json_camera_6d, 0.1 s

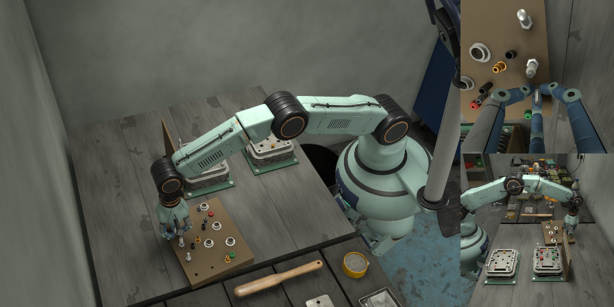R -164 232 1487, 1 69 72, -98 -13 13, 9, tips 0 -13 146, 11 6 146, -10 6 147. Base. Camera 1287, 1 -69 -73
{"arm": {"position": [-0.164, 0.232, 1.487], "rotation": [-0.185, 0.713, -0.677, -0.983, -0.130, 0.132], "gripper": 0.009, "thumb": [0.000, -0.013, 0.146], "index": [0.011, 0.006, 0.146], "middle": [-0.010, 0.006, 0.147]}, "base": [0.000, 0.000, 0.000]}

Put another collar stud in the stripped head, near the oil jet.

{"arm": {"position": [-0.165, 0.226, 1.481], "rotation": [-0.185, 0.713, -0.677, -0.983, -0.130, 0.132], "gripper": 0.000, "thumb": [0.000, -0.004, 0.142], "index": [0.001, 0.001, 0.141], "middle": [0.001, -0.001, 0.140]}, "base": [0.000, 0.000, 0.000]}
